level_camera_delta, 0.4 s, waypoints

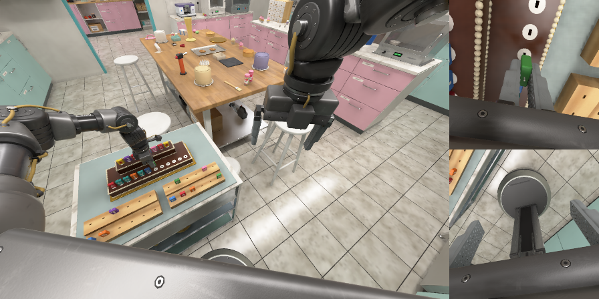R 129 251 235, 0 100 0, 99 0 -13, 110. L -374 639 439, 0 100 0, 51 0 -86, 11. Camera 750, 0 77 64, 100 0 0

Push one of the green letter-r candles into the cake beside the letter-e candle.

R500500500500500500500 L500528500500500500489
